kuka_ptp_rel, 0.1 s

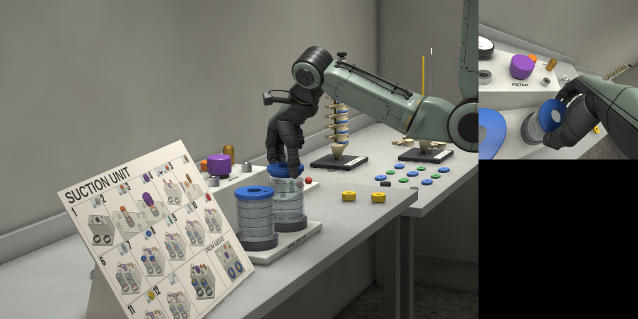R joints 2 -4 119 -27 -88 44, 509 -99 163, 1 -1 -100, 62 -78 1, 76, tips 20 7 149, 31 102 150, 8 102 150, -13 51 67. Torso joints 779. Base. Camera -27 1564 568, 35 -91 -22, -93 -35 -4

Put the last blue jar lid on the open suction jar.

PTP_REL {A1 0.17, A2 -0.06, A3 -0.30, A4 0.10, A5 0.40, A6 0.05}
GRIP(61.8)
